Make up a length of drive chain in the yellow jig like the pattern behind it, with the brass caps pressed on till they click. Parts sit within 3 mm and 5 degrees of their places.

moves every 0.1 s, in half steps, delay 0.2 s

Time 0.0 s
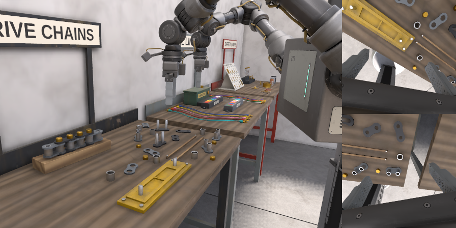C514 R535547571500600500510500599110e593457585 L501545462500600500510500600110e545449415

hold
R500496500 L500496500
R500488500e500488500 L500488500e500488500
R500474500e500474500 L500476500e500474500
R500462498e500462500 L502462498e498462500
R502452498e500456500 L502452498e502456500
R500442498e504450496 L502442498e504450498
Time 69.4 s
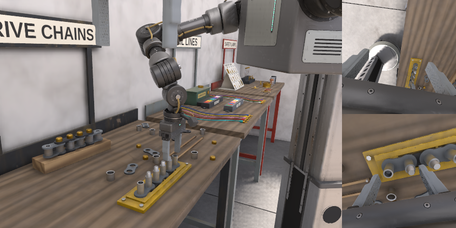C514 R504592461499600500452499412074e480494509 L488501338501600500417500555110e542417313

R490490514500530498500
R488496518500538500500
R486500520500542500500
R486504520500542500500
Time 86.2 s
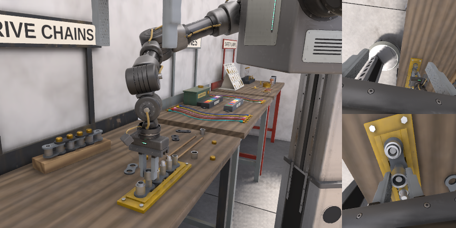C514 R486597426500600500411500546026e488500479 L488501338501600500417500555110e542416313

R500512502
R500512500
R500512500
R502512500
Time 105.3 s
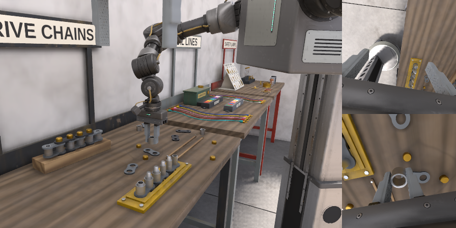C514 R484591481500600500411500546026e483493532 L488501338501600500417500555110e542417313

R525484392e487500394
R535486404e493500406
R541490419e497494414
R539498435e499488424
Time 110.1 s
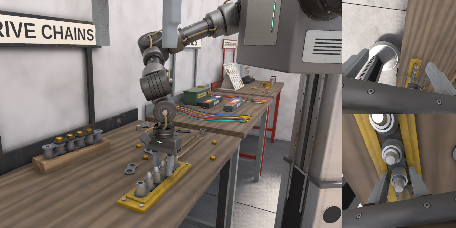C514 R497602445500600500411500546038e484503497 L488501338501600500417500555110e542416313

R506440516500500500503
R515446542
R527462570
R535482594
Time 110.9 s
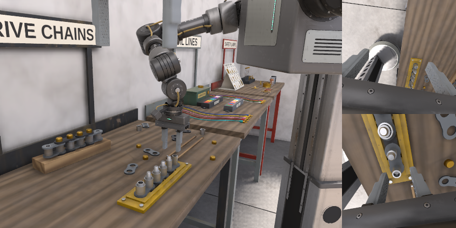C514 R505590469500600500411500546041e481495518 L488501338501600500417500555110e542417313

R543512609
R541510607
R543510609
R541510609
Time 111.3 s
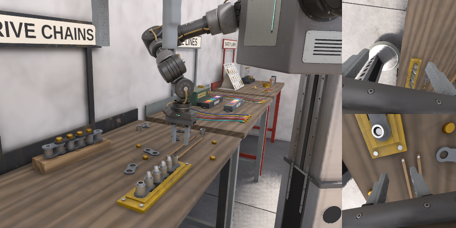C514 R514592490500600500411500546041e487497539 L488501338501600500417500555110e543417313

R543512611
R543512609e584494627
R543512609e596484625
R541510609
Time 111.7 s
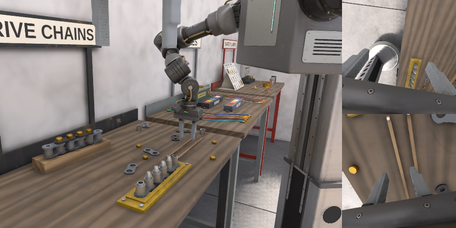C514 R522594512500600500411500546041e501497564 L488501338501600500417500555110e542417313

R543510609
R541510607
R541510607
R541510607
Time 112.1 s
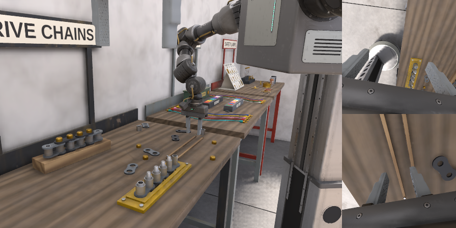C514 R531596534500600500411500546041e524492587 L488501338501600500417500555110e542417313

R541510605
R539508601
R533508590
R529506574
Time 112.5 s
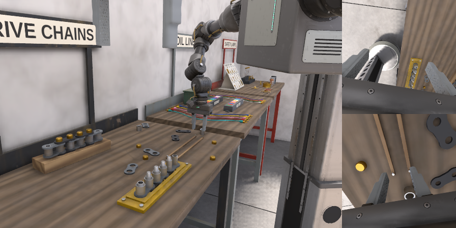C514 R538598555500600500411500546041e547483599 L488501338501600500417500555110e542417313

R523506558
R515504540
R510502526
R504500514
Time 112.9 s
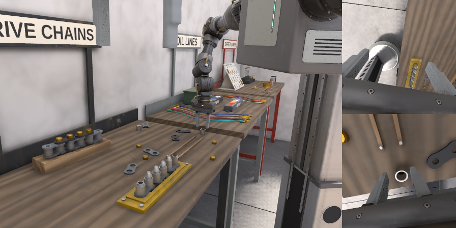C514 R543600568500600500411500546041e556477602 L488501338501600500417500555110e542417313

R502500504
hold
hold
hold
R500514500
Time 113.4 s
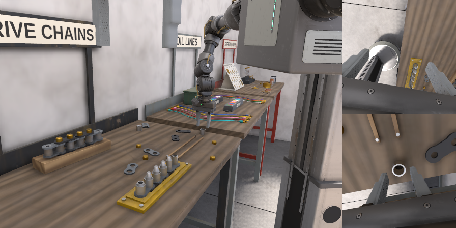C514 R544600569500600500411500546041e557477602 L488501338501600500417500555110e542417313

R498528500
R500538500
R500538500
R500532500
R500520500
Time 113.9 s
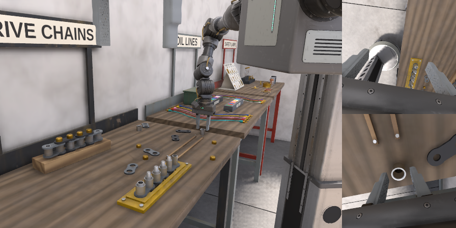C514 R544605569500600500411500546041e552481601 L488501338501600500417500555110e542417313

R502510500
hold
R500500500
R500498500500500500460
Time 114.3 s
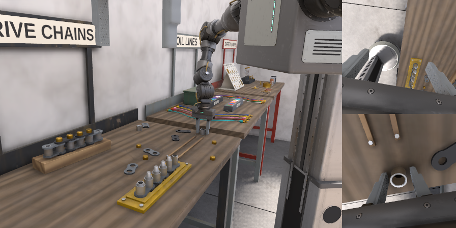C514 R544609569500600500411500546041e551484600 L488501338501600500417500555110e542417313

R498500500500500500460
R500500500500500500460
hold
R500498500500500500473
hold
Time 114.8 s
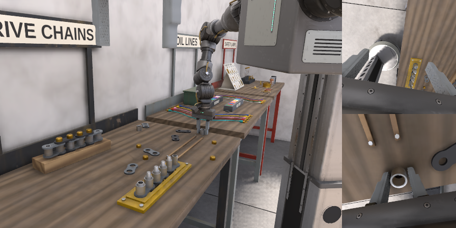C514 R544609569500600500411500546027e551483600 L488501338501600500417500555110e542417313

hold
R500500500
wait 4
R500484498
R498468496
R490458482
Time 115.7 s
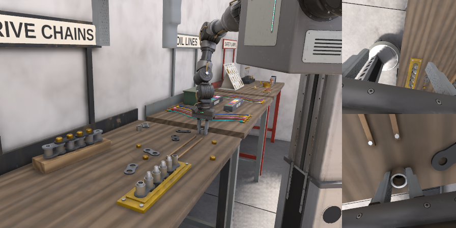C514 R544609569500600500411500546026e551483600 L488501338501600500417500555110e542417313

R482460464
R467470438
R455482417
R445488401
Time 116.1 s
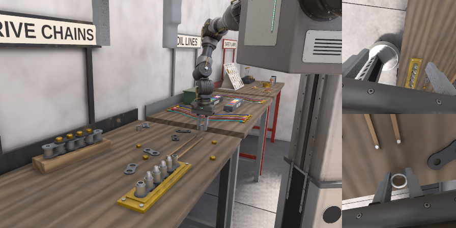C514 R541601565500600500411500546026e552480601 L488501338501600500417500555110e542417313

R443486397
R441486395
R443486397
R445486395
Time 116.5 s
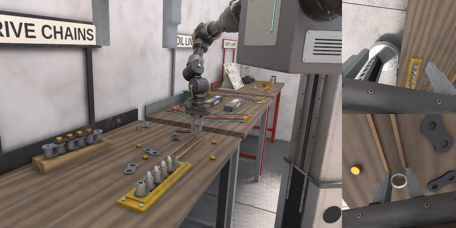C514 R531598545500600500411500546026e534490593 L488501338501600500417500555110e542417313

R445486397
R443486395
R443486395
R445486395
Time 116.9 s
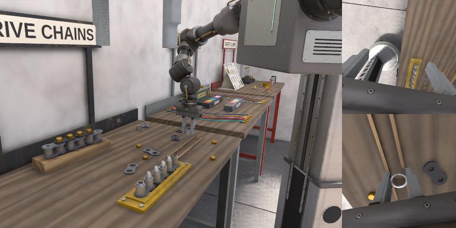C514 R519595524500600500411500545026e512497577 L488501338501600500417500555110e542417313

R443486397
R443486395
R445486395e435496393
R445486395e443490393
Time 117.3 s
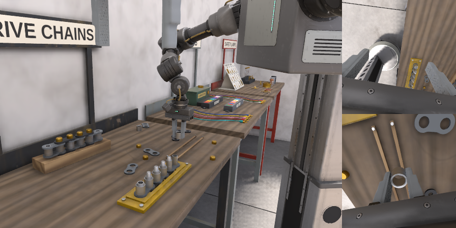C514 R508593503500600500411500546026e495499555 L488501338501600500417500555110e542417313

R447486395e451488393
R455484391e453476387
R469484392e460472385
R497486398e471480390
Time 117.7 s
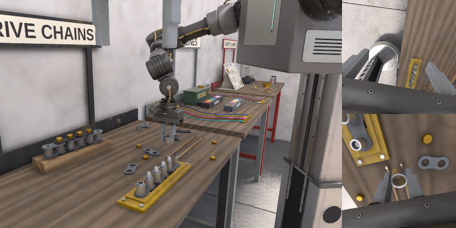C514 R497590482500600500411500546026e485496533 L488501338501600500417500555110e542417313

R523490408e481482394
R535494426e489486410
R533502444
R522510466
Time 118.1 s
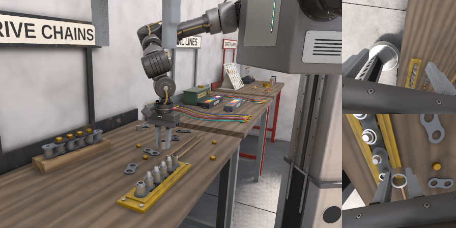C514 R497588462500600500411500546026e480492512 L488501338501600500417500555110e542416313

R512514480
R506510492
hold
hold
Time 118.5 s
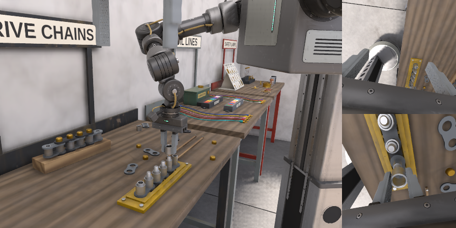C514 R501590455500600500411500546026e481495506 L488501338501600500417500555110e542416313

hold
R500502502
R500506502
R500510502
